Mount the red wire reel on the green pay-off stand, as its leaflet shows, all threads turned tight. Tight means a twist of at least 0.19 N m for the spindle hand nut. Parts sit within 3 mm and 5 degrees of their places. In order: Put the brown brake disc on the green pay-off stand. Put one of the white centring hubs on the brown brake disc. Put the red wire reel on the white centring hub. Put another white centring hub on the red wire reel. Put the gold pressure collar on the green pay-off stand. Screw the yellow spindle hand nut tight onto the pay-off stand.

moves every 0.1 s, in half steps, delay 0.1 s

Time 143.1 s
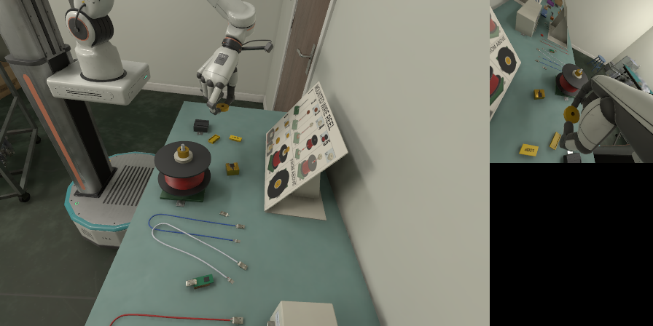C542 R487602432501600501449501414023t524535655i524595656m509564589r486561580l469559572e409490486

R449484403500536503500
R452486403498536501500
R455488404498534501500
R455488401498530501500
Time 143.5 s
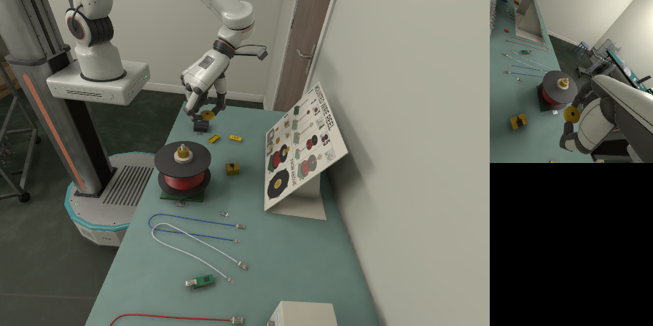C542 R476599412501600501428501430023t524535655i524595656m509564589r486561580l469559572e409492477

R458492401498522501500
R461498404498512501500
R463502410
R473508433
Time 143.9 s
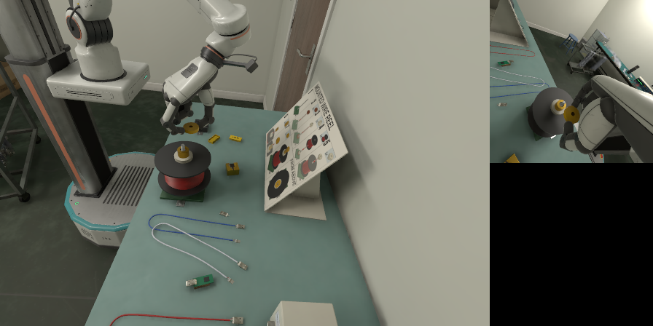C542 R467598390500600501419501441023t524535655i524595656m509564589r486561580l469559572e410496467

R483512456
R493510483
hold
hold
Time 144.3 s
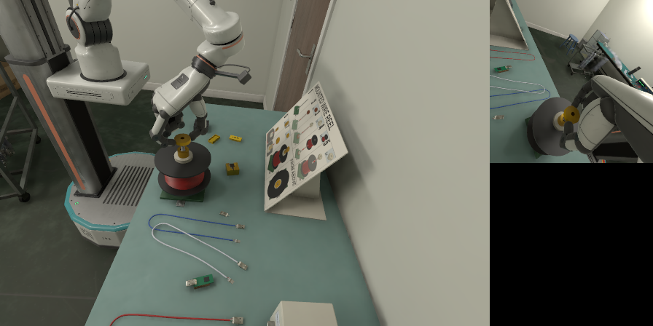C542 R464600382500600501419501441023t524535655i524595656m509564589r486561580l469559572e410499462

hold
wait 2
R498498501
R500498503
hold
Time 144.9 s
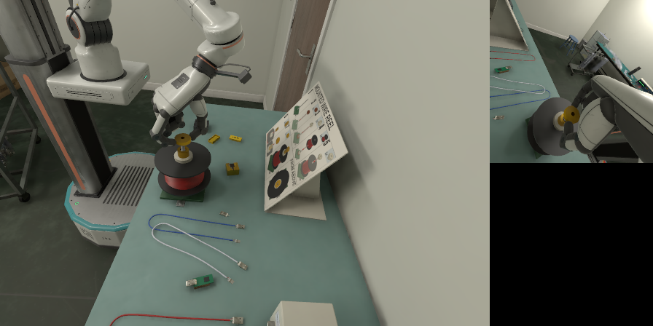C542 R464600382500600500419500441023t524535655i524595656m509564589r486561580l469559572e410499462

hold
R497498503
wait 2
R497500503
R494502502
R494506502
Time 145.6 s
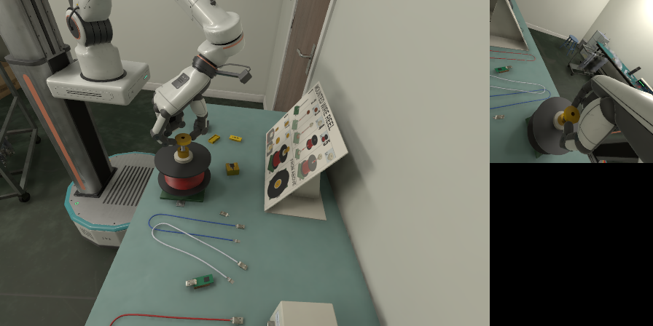C542 R464601382500600500419500441023t524535655i524595656m509564589r486561580l469559572e410499462

R496508501
R497508503
R497508503
R498508501
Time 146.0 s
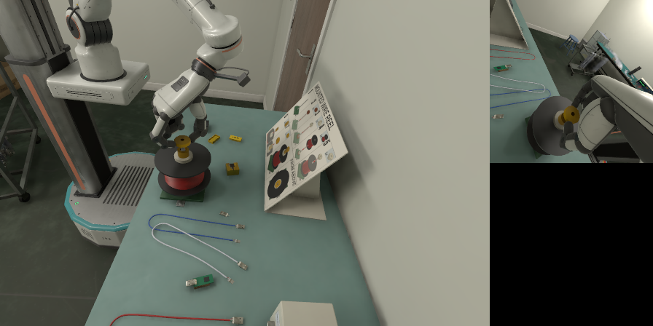C542 R464603382500600500419500441023t524535655i524595656m509564589r486561580l469559572e410499462

R498508501
R498508501
R498510501
hold
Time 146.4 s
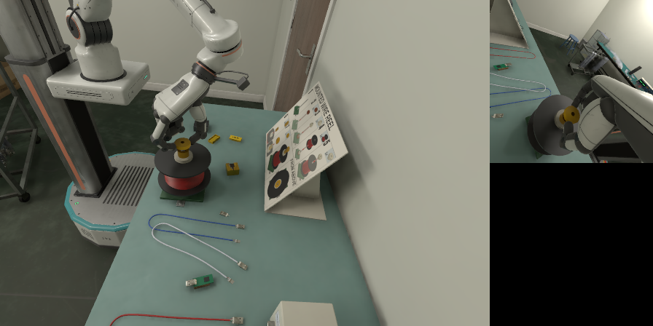C542 R464605382500600500419500441023t524535655i524595656m509564589r486561580l469559572e411499461

R498496501
hold
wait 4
R500498500t501506498i501495499
R504500499t500502499i500498499
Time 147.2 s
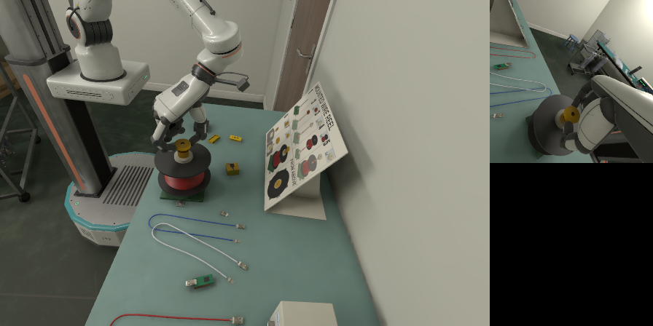C542 R464605382500600500419500441023t524535655i524595656m509564589r486561580l469559572e411500461

R506498500t500499500i500501500
R507496502t500498500
R507492505t500497500i500501499
R505490506t500497500i500501499
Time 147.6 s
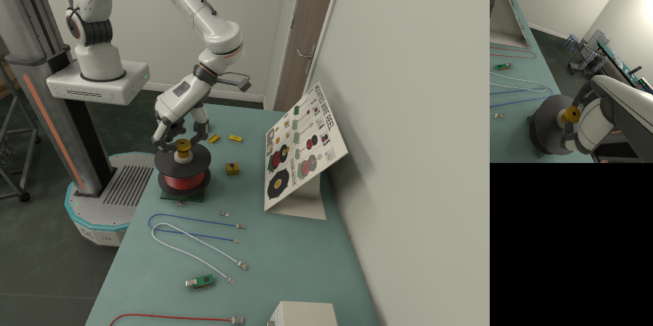C542 R465605382500600500419500441025t523534655i524598657m509564589r486561580l469559572e412500461

R504486507t499495504i499504501m500499502r500499501l500499501
R505484509t496492512i498509512m500499507r500499502l501497504
R505484509t498490518i498519522m500499508r500497509l501497508
R505486506t500490516i499512519m500500509r500499506l500500505
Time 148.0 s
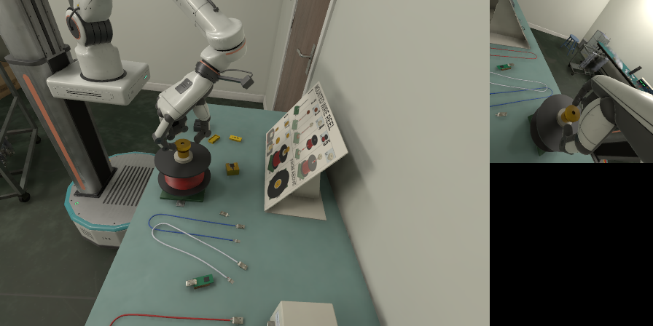C542 R466603383500600500419500441035t522528661i522606662m509563592r486560581l469558574e412500462

R504486505t503494509i501503507m500499508r500499503l500500503
R505488506t501495503i500496499m500499506r500500503l501500502
R504492507t502498500m500499504l501500502
R504496510t502500500i500500499r500500503l501500502
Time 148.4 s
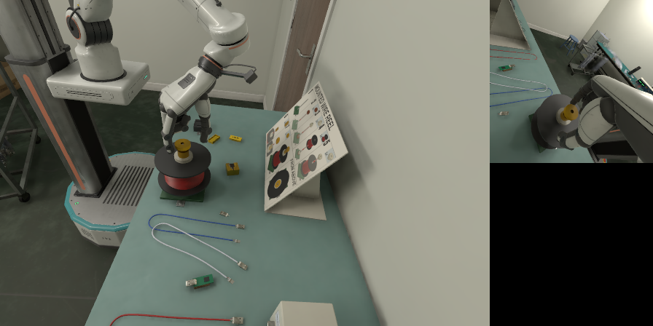C542 R468601384500600500419500441050t522517677i521616679m509562603r486558588l469556580e412500462

R503496524t499501500r500500503l500500502
R502498541r500500503l500500502
R507498547i500496500r500499502l500500502
R517498544i500492500l501499501
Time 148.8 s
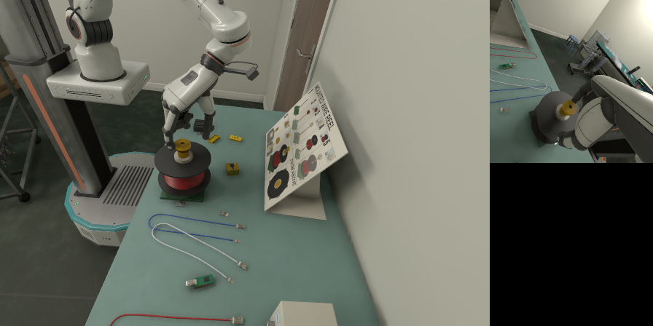C542 R469600388500600500419500441053t522517677i521622678m509562605r486558592l469556583e412498465

R532498533i501490500l501499501
R541498520i502488500
R547498499i503488500
R544498477i504492500
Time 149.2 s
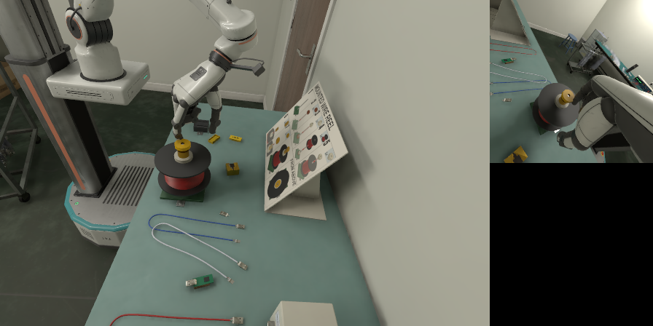C542 R474600396500600500418500442050t522517677i519617678m509562605r486557593l470555584e415500467

R529500461
R511500455i501503500
R491498457i499506500
R475498463i499508501
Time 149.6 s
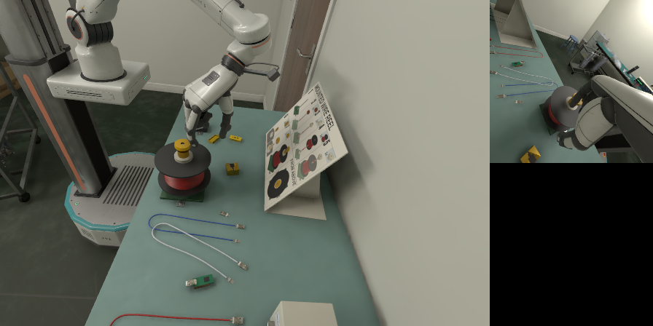C542 R481600389499600501419500441046t522517677i523608678m509562605r486557593l470555584e420507463

R463498476i498508501
R454500490i498509500
R454500508i497508500
R459500526i496506499
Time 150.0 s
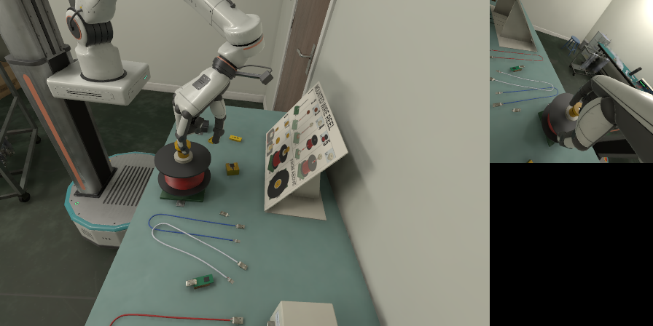C542 R475600383500600500420500440049t522517677i524614679m509562605r486557593l470555584e417504461

R471498536
R483498541i498497500
R499498544i499494500
R514498543500502500500i500492500
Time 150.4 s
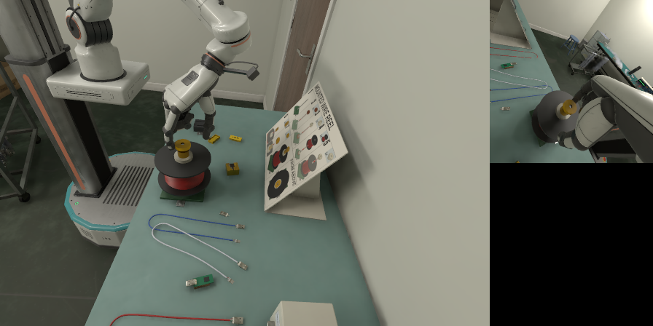C542 R469601388500600500420500441054t521517677i520624678m509562605r486557593l470555584e412498465

R529498533i501491500
R541498520i503490500
R548498500i504489501
R545498479i504491501
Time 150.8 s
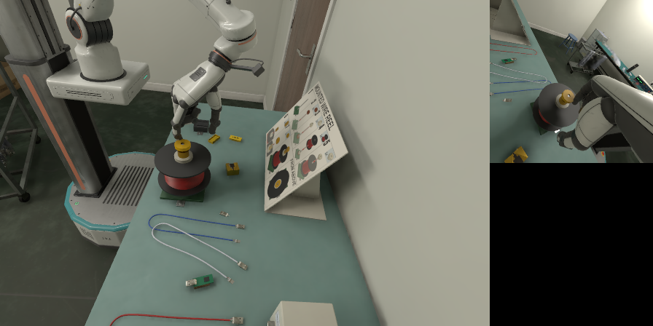C542 R474601396500600500418500442052t521517677i518619677m509562605r486557593l470555584e415500467

R528502462
R511500455i502502500
R493498456i500504500
R475498463i500507500
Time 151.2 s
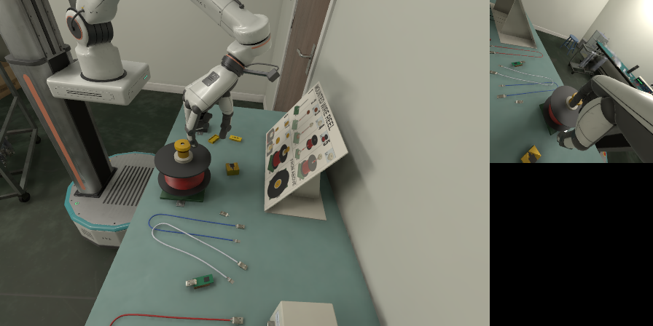C542 R481601389499600500419500442046t522517677i522608678m509562605r486557593l470555584e420507463

R463498476i499507500
R455498492i498509500
R454498508i498509500
R456500526i497507500
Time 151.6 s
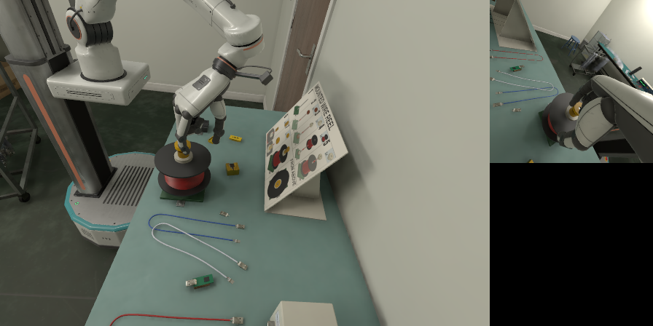C542 R476601383500600500420500440048t522517677i524613678m509562605r486557593l470555584e417504461

R469500538i497501500
R485498543i497497500
R500498543i498495500
R513498542i499492500
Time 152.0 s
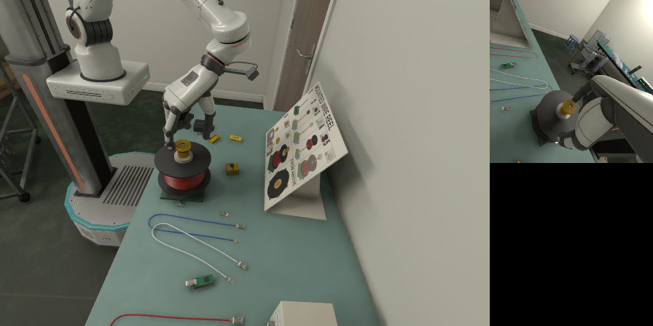C542 R469601389501600500419500441054t521517677i520624678m509562605r486557593l470555584e412498465

R530500535i501491500
R541498522i502489500
R545498500i504489500
R545498479i504492500
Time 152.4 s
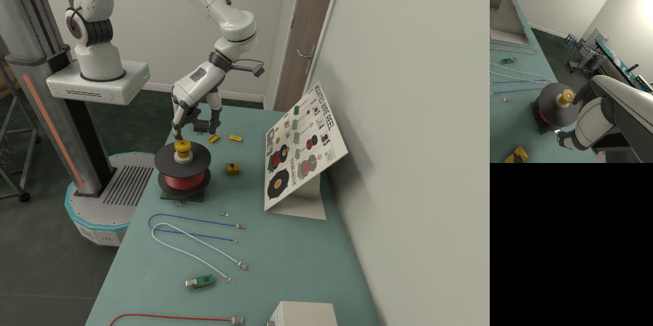C542 R474601396500600500418500442051t521517677i518619678m509562605r486557593l470555584e415500467

R529502464
R511502455i502502500
R492498454i501503500
R476498460i500506501
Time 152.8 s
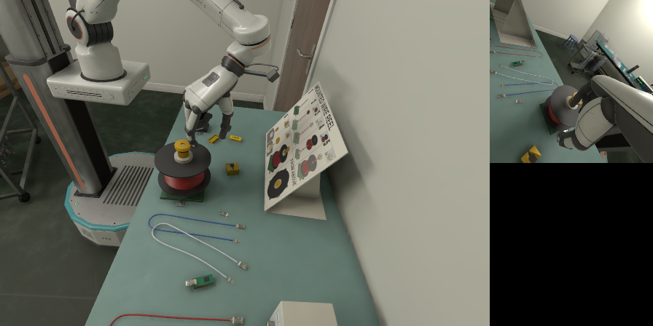C542 R481601389499600500419500442046t522517677i522608677m509562605r486557593l470555584e420507463

R462500475i499508501
R457498493i499507501
R455498510i498508500
R459500526
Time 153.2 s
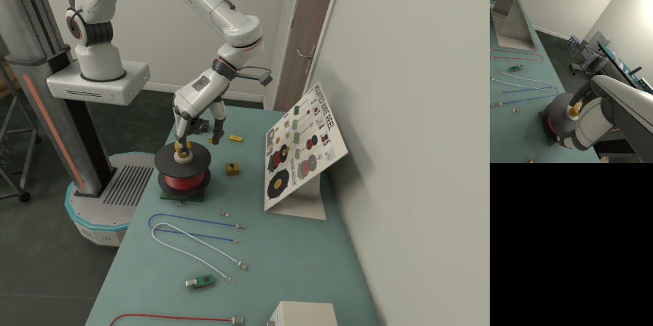C542 R475601383500600500420500440048t522517677i524613679m509562605r486557593l470555584e417504461

R471498536i497501499
R485498543i497497500
R500498545i498494500
R514498543i499492500
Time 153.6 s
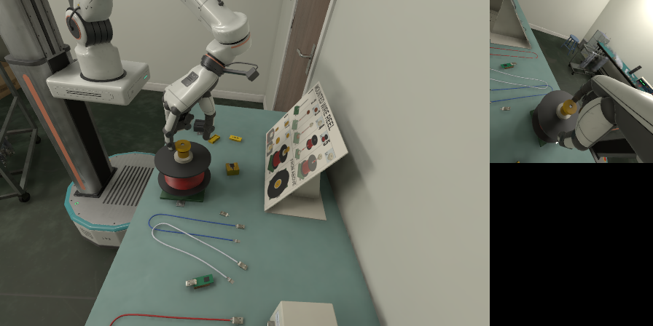C542 R469601388501600500419500441054t521517677i521624678m509562605r486557593l470555584e412499465

R530498535i500490500
R540498521i502488500
R547498502i504488500
R545500479i504491500
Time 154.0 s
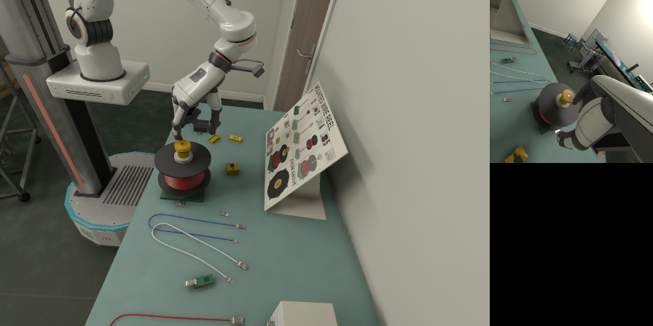C542 R474601396500600500418500442051t521517677i518618677m509562605r486557593l470555584e415500467

R529502464
R511500455i502502501
R491498457i500505501
R475498463i499508501
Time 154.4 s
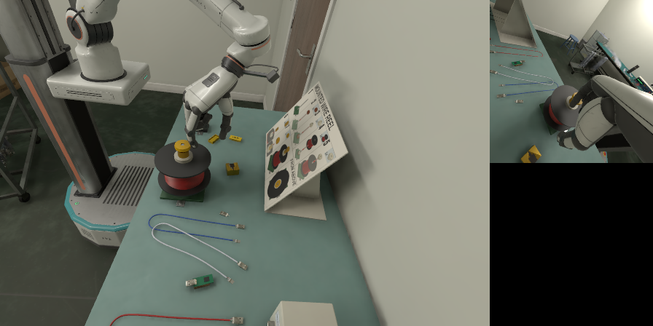C542 R481601389499600500419500442046t522517677i522607678m509562605r486557593l470555584e420507463

R463498476i499508500
R455498492i498510500
R455498510i498510500
R457500527i496508500
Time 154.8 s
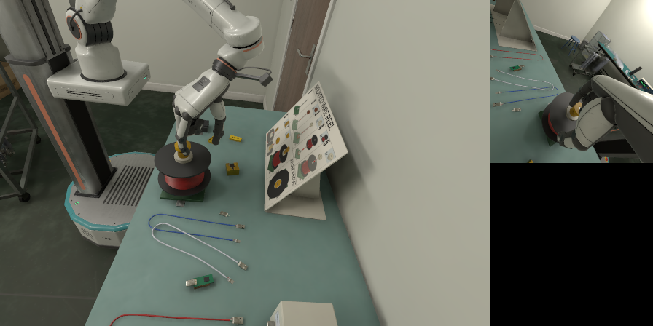C542 R476601383500600500420500440048t522517677i524613678m509562605r486557593l470555584e417504461

R469498538i497501499
R483498539i498497499
R493498528i499494500
Ri499492500
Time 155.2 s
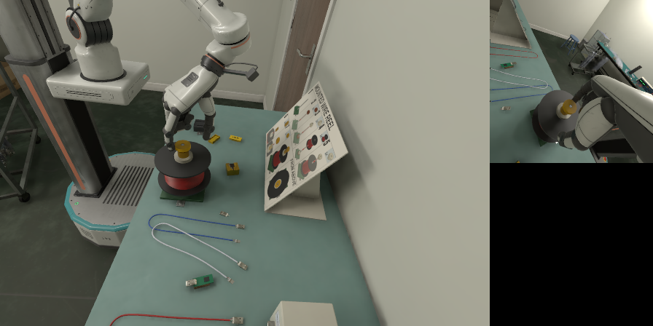C542 R469601388501600500419500441054t521517677i520624678m509562605r486557593l470555584e412499464

Ri500492500
Ri501491500
Ri502491500
Ri502490500
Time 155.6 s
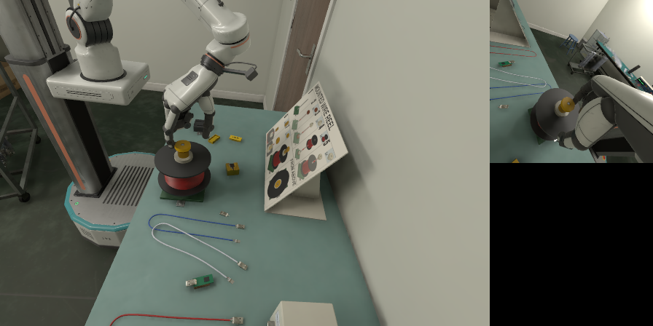C542 R469602390500600500419500441052t521517677i519621678m509562605r486557593l470555584e412498465

Ri502490500
R506498510i502489500
R515498526
R529498536500498500500i502488500
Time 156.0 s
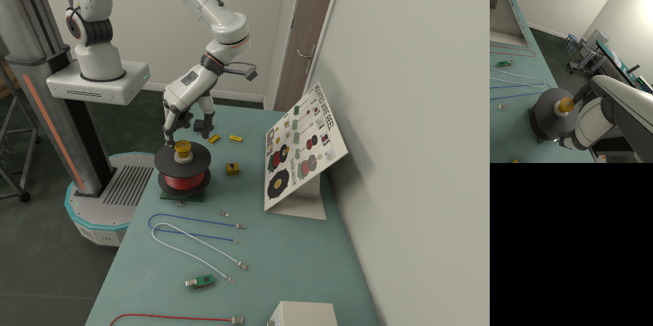C542 R468602390500600500419500442052t521517677i520619678m509562605r486557593l470555584e412498465

R541496528i503488500
R547496511i504489500
R547498490
R537502473i502501501
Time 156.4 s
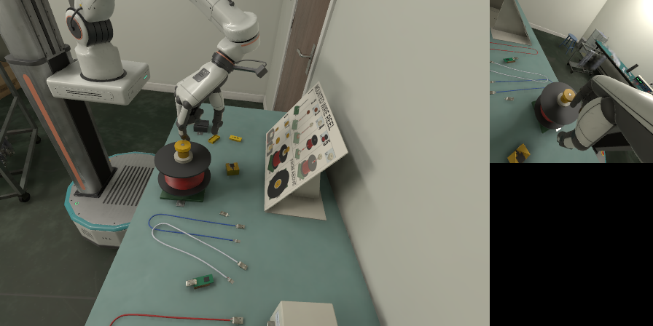C542 R476601396500600500419500442046t521517677i522607677m509562605r486557593l470555584e416501467

R521500463i499506501
R504498459i499508500
R486498459i499506500
R469498468i499505500
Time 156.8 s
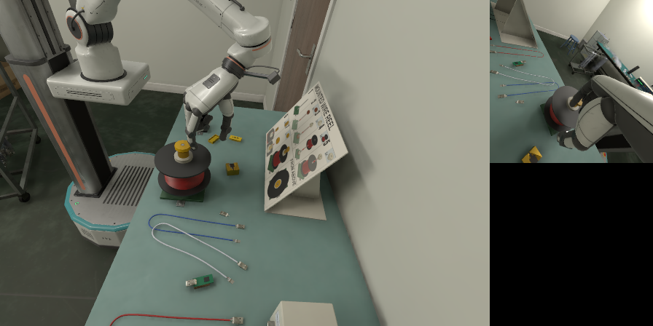C542 R481602388499600501419500441047t522517677i522611678m509562605r486557593l470555584e421507462

R459498483i498507500
R455500500i498507500
R456500517i497508500
R460500533i496505499
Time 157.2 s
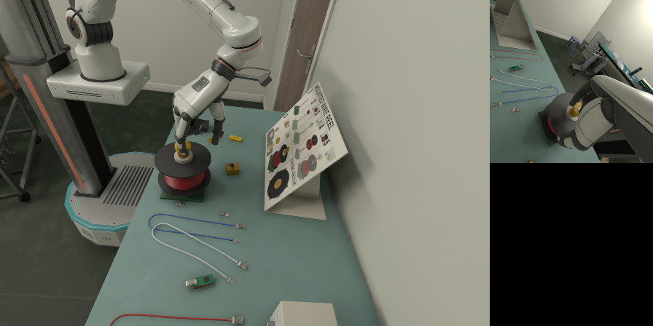C542 R475602383500600500420500440049t521517677i524615678m509562605r486557593l470555584e417504461

R475498541i497499499
R492498545i498495500
R506498546i499492500
R520498541i501490500
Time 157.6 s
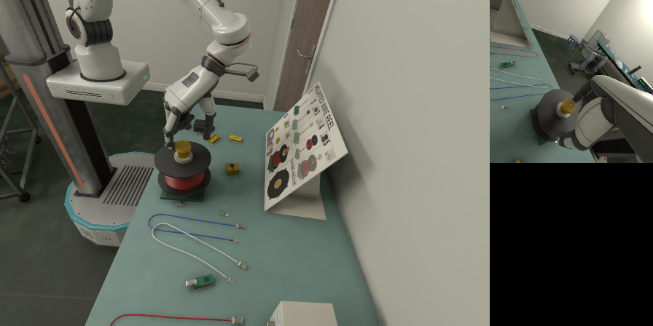C542 R469602389500600500420500441054t521517677i519625677m509562605r486557593l470555584e412499465

R535498531i502488500
R546498516i503485501
R551498498i505480501
R553496488i506472502
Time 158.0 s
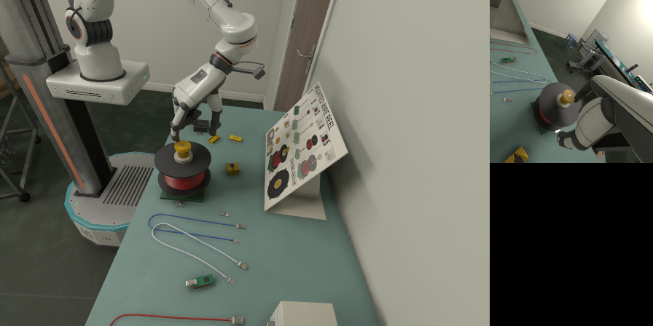C542 R474602395499600501418500443059t521517677i516633676m509562605r486557593l470555584e416501466

R550496490i508465502
R548496476i509458501
R552494441i510451501
R538494410i511445500
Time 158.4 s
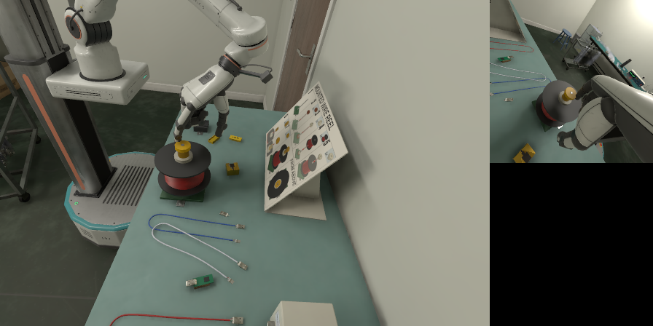C542 R477602395498600501414499450063t521517677i515642674m509562605r486557593l470555584e420507464

R506504495500498500500t500490500i511450501 B500500500
R506504498i511447501
Ri508467497
R501500502503486500500i499517502
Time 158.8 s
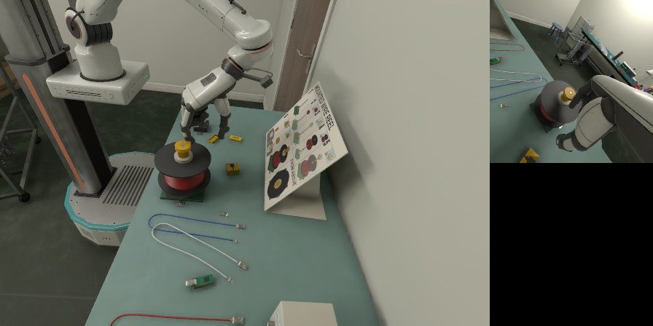C542 R478603394498600501410499457047t521510677i525595676m509562605r486557593l470555584e422510462

Ri496532503
Ri495529502
Ri497521500
Ri498520499
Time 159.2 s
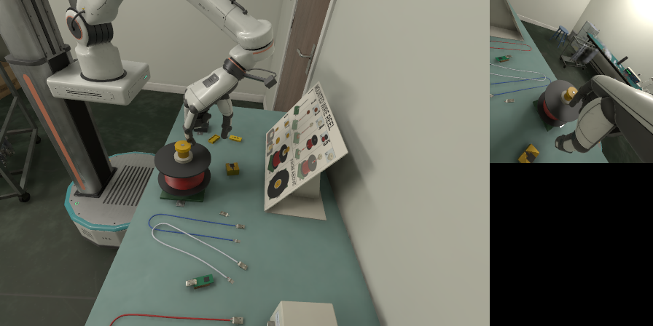C542 R479603395497600503412499452058t522507677i523611679m509562605r486557593l470555584e422509462

Ri499521498
Ri499522498
Ri499523497
Ri499524497
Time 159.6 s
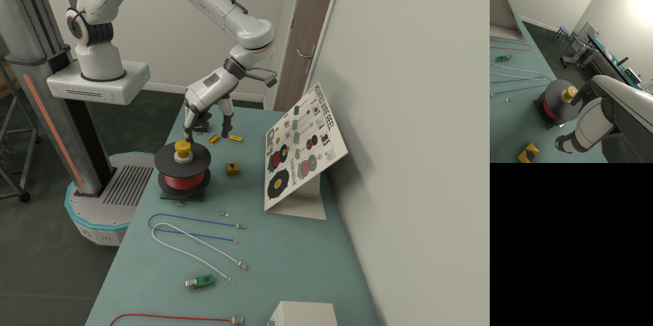C542 R480603395497600503412499452060t521507677i521616679m509562605r486557593l470555584e422509463

Ri500526497
Ri500526497
Ri501527496
Ri501521497
R489492491t500506500i501503499
R492482491t500501500i501502500
R496470493t500505500i501497500m500500499r500500499l500500499
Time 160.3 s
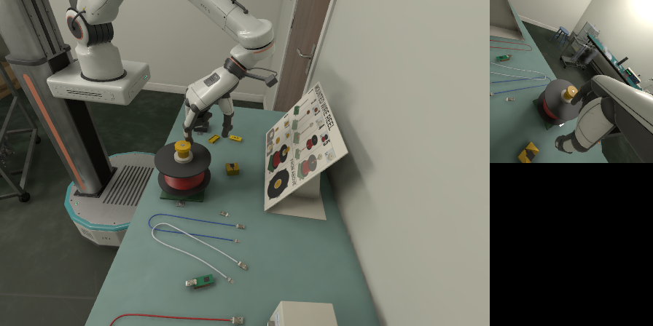C542 R480603395497600503412499452060t521508677i521618678m509562605r486557593l470555584e422509463

R500464497t500509500i501492500m500500496r500500496l500501497
R492464494499496498500t500513499i501489499m500499495r500500496l501501496
R478470484499490498500t500512499m500500495r500500496l501501496
R468476475499486498500t500499500i499508500m500501504r500500503l500500503
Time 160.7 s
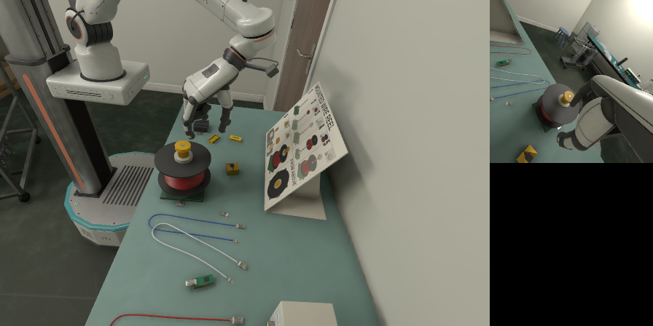C542 R479596394498600502413499451045t522519677i522608678m509561602r486557590l470556581e420506463

R461480471499484498500r500500503l500500502
R458488470499484498500r500500503l500500503
R457492469497484497500i500502500r500500502l500499502
R462500472497486497500
